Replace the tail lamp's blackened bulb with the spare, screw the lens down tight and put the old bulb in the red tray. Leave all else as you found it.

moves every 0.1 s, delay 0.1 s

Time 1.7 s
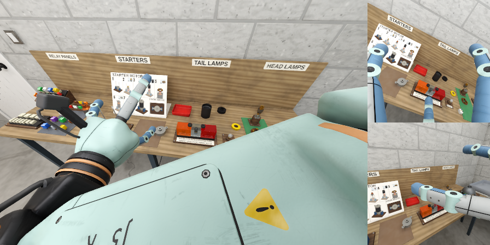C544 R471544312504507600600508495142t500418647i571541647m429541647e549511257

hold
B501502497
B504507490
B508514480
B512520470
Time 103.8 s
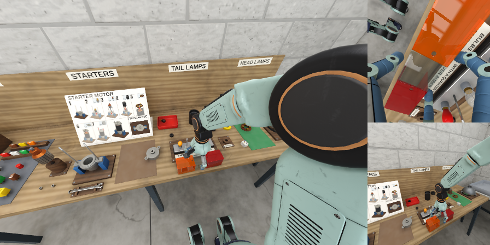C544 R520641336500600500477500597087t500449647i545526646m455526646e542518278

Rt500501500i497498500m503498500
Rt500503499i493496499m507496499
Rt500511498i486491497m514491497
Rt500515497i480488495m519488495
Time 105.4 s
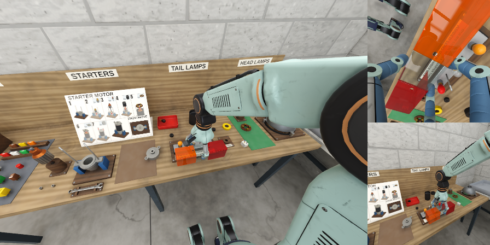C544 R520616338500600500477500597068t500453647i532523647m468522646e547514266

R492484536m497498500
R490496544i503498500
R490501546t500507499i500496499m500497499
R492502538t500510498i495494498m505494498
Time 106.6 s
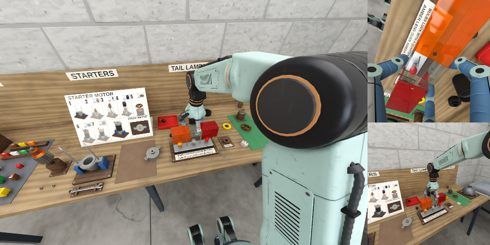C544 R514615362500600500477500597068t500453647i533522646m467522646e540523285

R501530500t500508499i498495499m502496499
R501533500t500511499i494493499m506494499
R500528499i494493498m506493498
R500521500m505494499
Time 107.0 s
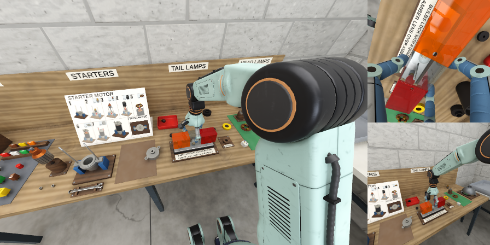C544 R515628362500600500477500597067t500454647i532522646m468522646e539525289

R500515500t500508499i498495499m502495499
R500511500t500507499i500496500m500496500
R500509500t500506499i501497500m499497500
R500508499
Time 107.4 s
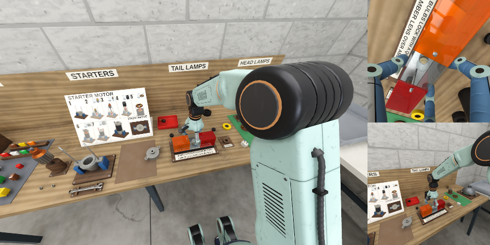C544 R514633362500600500477500597068t500453647i532522646m467522646e538527292

R500505499
R500502500t500507499i499496499m502496499
Rt500509499i496494499m504495499
Rt500510499
Rt500507499i497496499m503496499
Rt500502500i499499500m501499500
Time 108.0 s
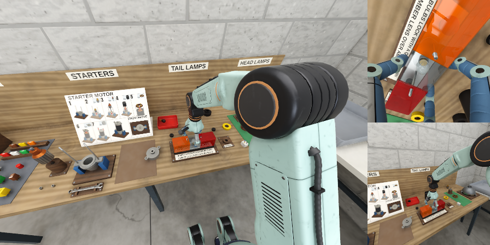C544 R514635362500600500477500597068t500452647i532522646m468522646e538527292

Rt500499500i501501500m499501500
Rt500497500i503502500m497502500
Rt500495500i505502500m495502500
Rt500490500i515506501m486506501
Rt500494500i513504501m488504501
Rt500499500
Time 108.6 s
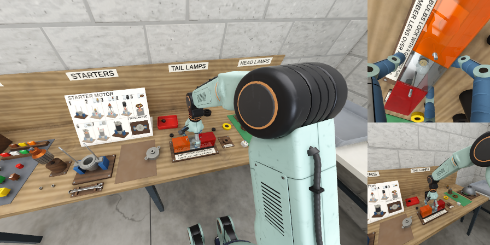C544 R514635362500600500477500597090t500444647i543527647m457527647e538527292

Ri503500500
hold
Rm499500500
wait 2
R500490500
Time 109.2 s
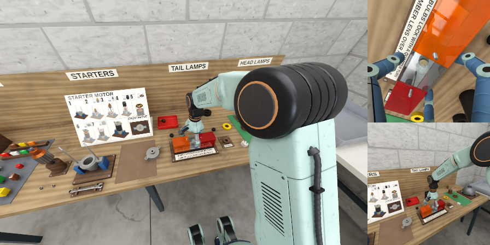C544 R514635362500600500477500597092t500446647i546527647m454527647e538527292

R500478500
R500470500500499500500
R502468503500496500500t500506500i495497500m505497500
R510477510500486500500t500512500i490494500m510494500
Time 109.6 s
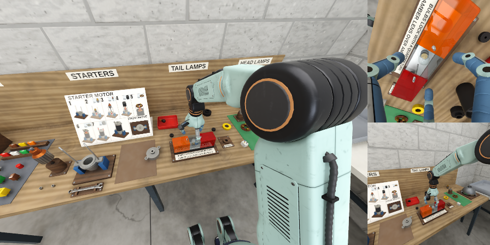C544 R515623362500600500474500597090t500447647i546527647m454527647e540524288

R519488517500475500500t500512500i490494500m510494500
R529497525500462500500t500512500i490494500m510494500
R535500530500453500500t500512500i490494500m510494500
R538501533500449500500t500512500i490494500m510494500
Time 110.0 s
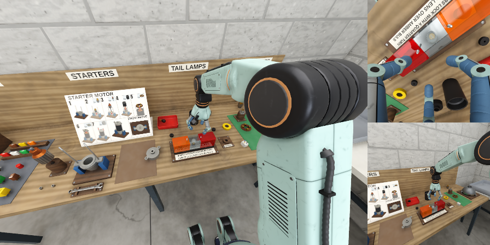C544 R526620372500600500429500570061t500463647i534520647m466520647e543527293

R538501533500449500500t500508500i490494500m510494500
R538501533500449500500t500505498i494496498m506496498
R536503531501450500500t500504500i496498500m504498500
R533510529501453500500t500505499i494497498m506497498
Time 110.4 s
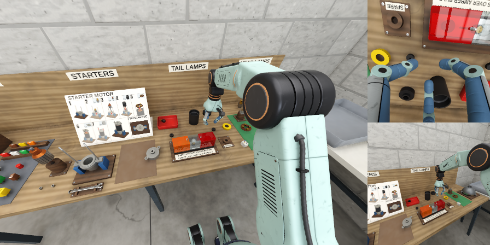C544 R543620386500600500400500502041t500472646i524514646m475514646e548535304

R530520525500459500500t500510497i488493495m512493495
R519533516500475500500t500502499i497498499m503498499
R508541507501488500500t500497501i504502502m497502502
R502536502501495500500
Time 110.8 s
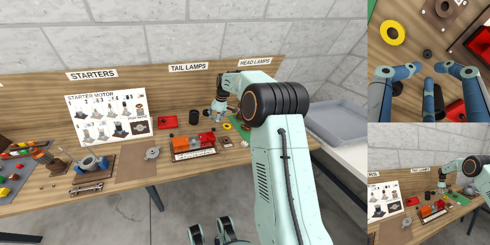C544 R551634394500600499408499461029t500476645i519511645m481511645e551545312

R500524500m496502502
R500513499
hold
hold
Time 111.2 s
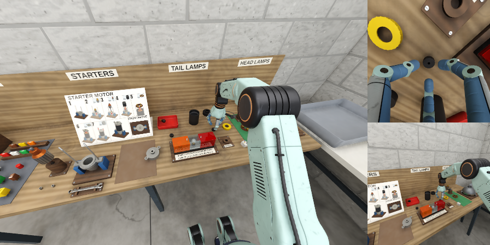C544 R552640394500600500409500460037t500473646i523514646m477513646e551547314

hold
R500509501
R499519501
R499522501
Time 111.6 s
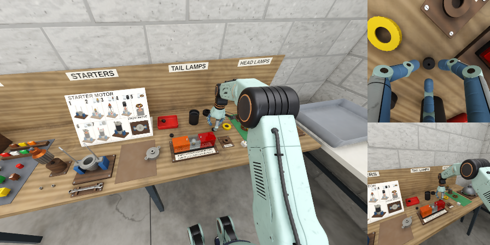C544 R552643394500600500408500460038t500473646i523514646m477513647e551547315

R500518500
R500510499
R500503499
hold
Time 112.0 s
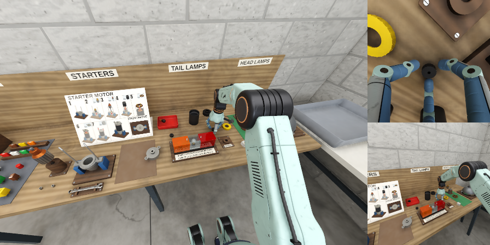C544 R551649394500600500408500460038t500473646i523514646m477513647e551550316

Rt500504500i496498500m504498500
hold
Rt500504500i496497500m504497500
Rt500504500i496497500m504497500
Rt500504500i496497500m504498500
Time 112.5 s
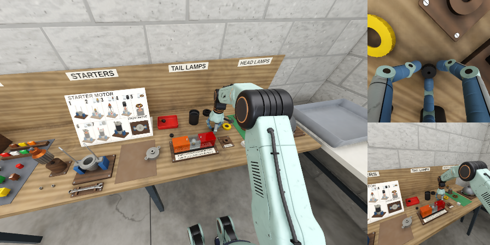C544 R551649394500600500408500460029t500477646i520511647m481511647e551550316

Rt500504500
Rt500504499i494497498m506497498
Rt500509496i487493493m513492493
Rt500513493i481490489m519489489
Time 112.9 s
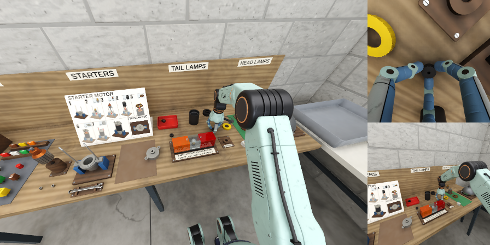C544 R551649394500600500408500460022t500481646i517509647m484509647e551550316

hold
Rt500513494
Ri483491490m519490488
Rm519489488
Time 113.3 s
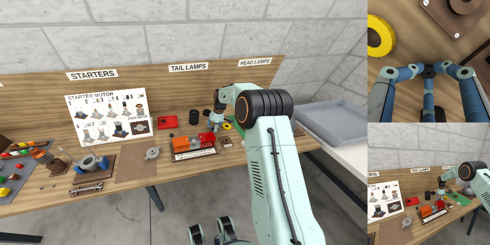C544 R551649394500600500408500460019t500483645i515508645m485509646e551550316

R500499500t500513494i482490490m520489488
R500490500t500514493i481490489
R500478500
R500464500i481491489
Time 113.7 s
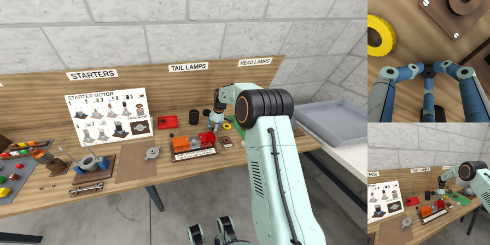C544 R551646394500600500408500460019t500482645i515508645m485509646e551548315

R500454500
R498451498500497500500
R494454493500493500500
R485465483500484500500
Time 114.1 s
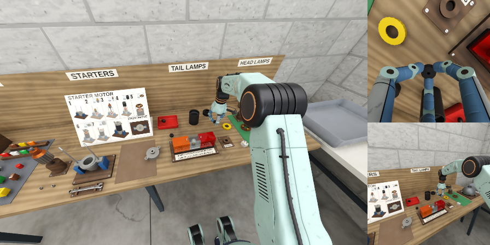C544 R551627393500600500410500457019t500482645i515508645m485509646e550541309

R477480472499474500500
R471490464499467500500
R467496460500464500500
R466499459500463500500
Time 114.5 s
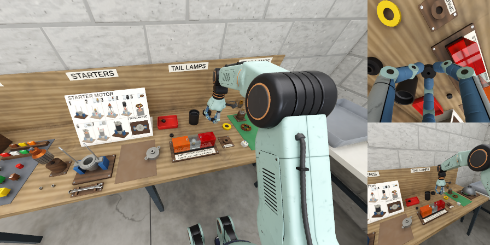C544 R542619383500600500429500429019t500482645i515508645m485509646e547532300

R467499460499463500500
R471500465499468501500
R477503472499475501500
R487509483500484500500
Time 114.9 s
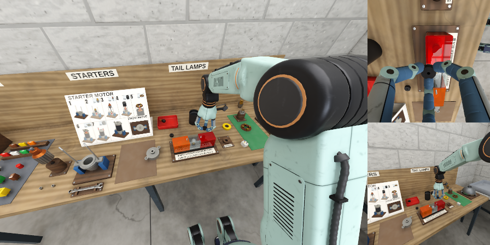C544 R527619364500600500480500402019t500482645i515508645m485509646e543522286

R494513493500493500500
R499510498
hold
Ri481492489m520488488
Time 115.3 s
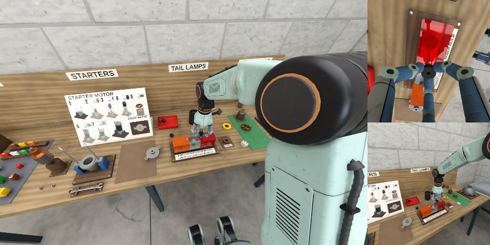C544 R525623361500600500490500400019t500482645i515508645m485509646e543522286

hold
hold
R500502500
R500505500
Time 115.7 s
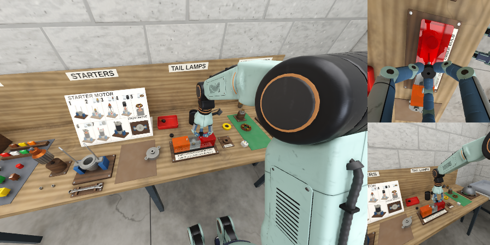C544 R525623361500600500490500401019t500482645i515508645m484508646e543523286

R500506500
R500506500
R500506500
R500506500
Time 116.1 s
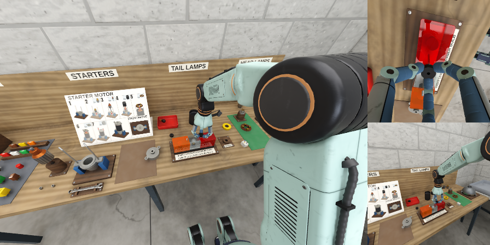C544 R525626361500600500490500401019t500482645i515508645m484508646e543523287

hold
hold
hold
R499500501500511500500
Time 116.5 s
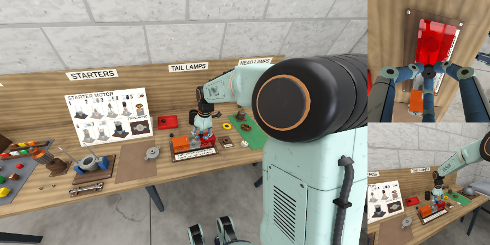C544 R525627361500600500490500401019t500483645i515508645m485508646e542523287

R499500501500525500500
R499500500500539500500
R499500500500549500500
R499500501500554500500
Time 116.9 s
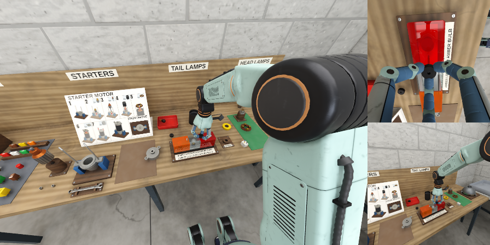C544 R525627361500600500449500414019t500483645i516508645m485509646e542523287

R499500501500556499500
R499500501500556499500
R499500501500556500500
R499500500500556500500i479493490
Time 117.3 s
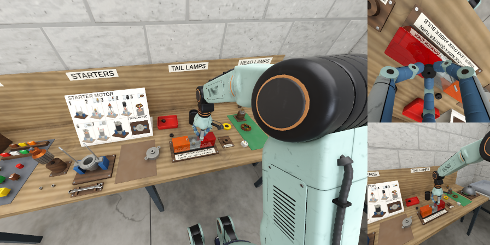C544 R525627361500600500402500479019t500482645i516508645m486509646e542523287

R499500500500557500500
R499500501500555500500
R500500501500556500500
R500500501500556499500
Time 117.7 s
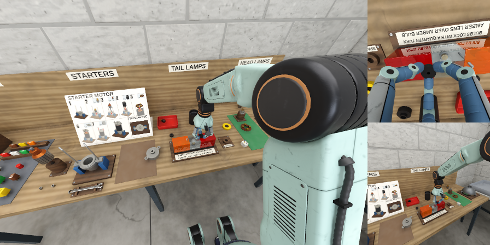C544 R525627361500600500413500549019t500482645i515508646m485508646e542523287

R500500501500555499500
R500500501500556500500
R500500500500556500500
R500500500500555500500
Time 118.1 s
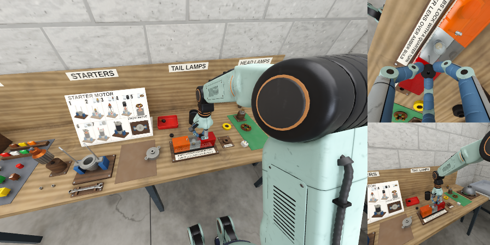C544 R525627361500600500489500599019t500482645i515508646m485508646e543523287

R500500500500555500500
R500500500500555500500
R500500500500555499500
R500500500500556499500
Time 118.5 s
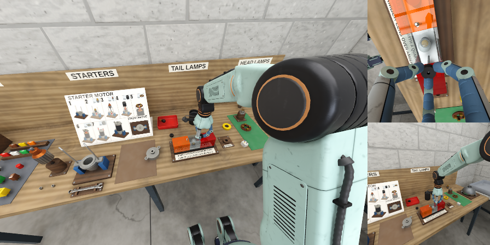C544 R525627361500600500566500575019t500482645i515508646m485508646e542523287

R500500500500555500500
R500500500500554500500
R499500500500555500500
R499500500500555500500
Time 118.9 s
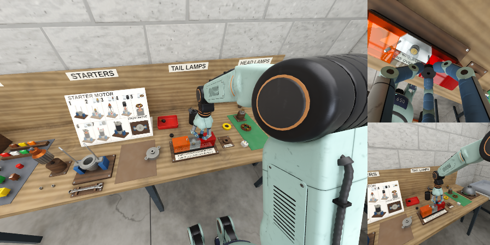C544 R525627361500600500600500501019t500483645i515508646m485508646e543524287

R500500500500553499500t500510495i485494492m515490491
R500500500500544499500t500503499i495498498m505496498
R499500500500529500500t500499500i501500500m499500500
R499500500500506500500t500497500i502501500m498501500
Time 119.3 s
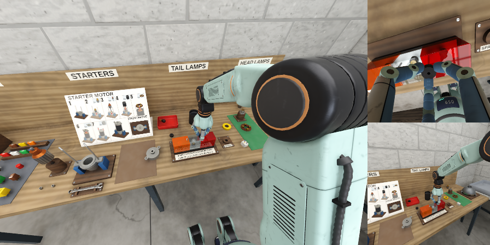C544 R525627361500600500580500441020t500482645i515509646m484509646e542524287

R500500500500482500500t500495500i503502500m496502500
R500500500500462500500
R500500500500450501500t500498500i503502500m496502500
R500500500500447501500t500498500i503502500
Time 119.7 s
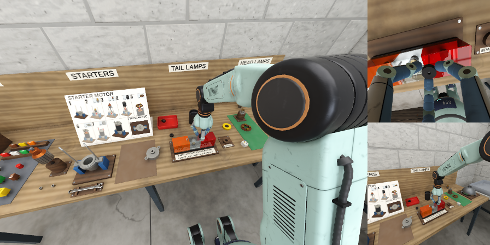C544 R525627361500600500594500467029t500477646i519511646m481511647e543524287

R500500500500446500500t500498501m498501500
R500500500500445500500
R500500500500445501500
R500500500500445501500t500499500
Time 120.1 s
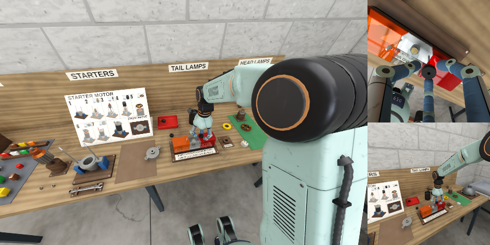C544 R525627361500600500589500547034t500475646i521512646m478512647e543523287

R500499500500446500500
R500499500500445500500
R500500500500445500500
R500500500500445500500
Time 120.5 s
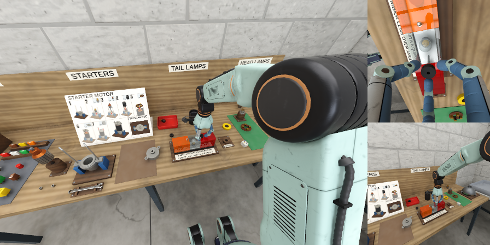C544 R525627361500600500535500594034t500475646i522512646m478512647e543523287

R500500500500445501500
R500500500499445501500
R500500500500444500500
R500500500500445500500
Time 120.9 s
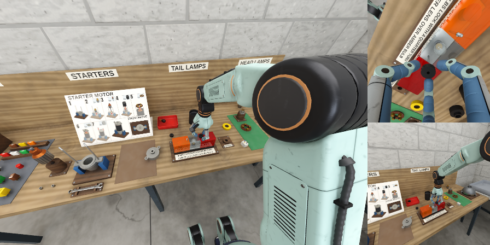C544 R525627361500600500446500584034t500475646i522512646m478512647e543523287

R500500500500445500500
R500500500500446500500
R500500500500446500500
R500499500500445500500
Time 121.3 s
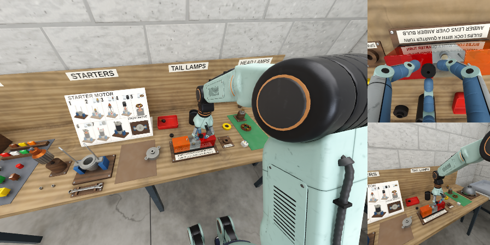C544 R525627361500600500401500517034t500475646i522512646m478512647e543523287

R500499500500445501500
R500500500500446501500
R500500500500445500500t500504500i496498500m504498500
R500500500500445500500
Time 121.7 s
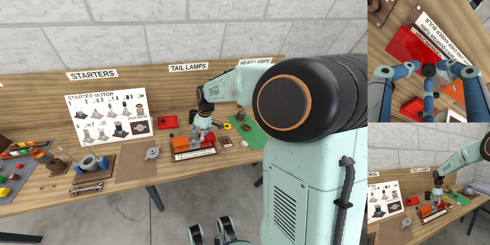C544 R525627361500600500421500439034t500475646i522512646m478512647e543523287

R500500500500447500500t500504500m504498500
R500500500500457500500t500504500i496498500m504498500
R500500500500469500500t500502500i497498499m503498499
R500500500500483500500t500507497i490494495m510494495
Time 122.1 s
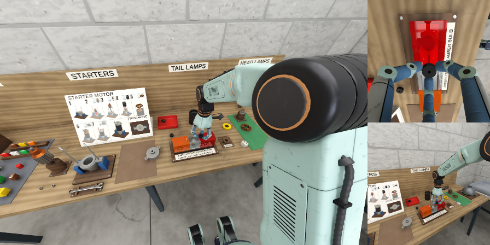C544 R524627361500600500480500402024t500480646i517511647m483510647e542523287

Rt500512494i484490490m516491490
Rt500510495i486491492m514492492
Ri486490492m514492492
R500499501500502500500t500512494i484488490m516491490
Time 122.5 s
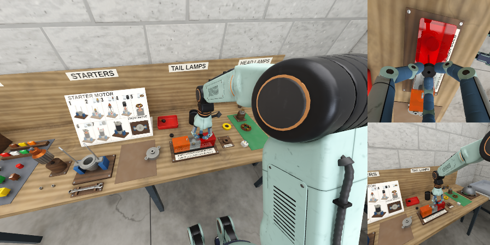C544 R525627361500600500490500401019t500482645i515510645m485508645e542523287

R500499501500511500500t500514493i482487489m518490489
R500499501500524500500
R500499501500538500500t500513494i481488489
R500499500500550500500m517488490
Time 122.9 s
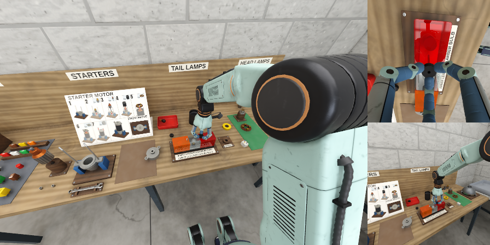C544 R524627361500600500466500406019t500483645i516510645m486509645e543524288

R501499500500556500500
R501499500500555499500
R500499500500555499500
R500499500500554500500
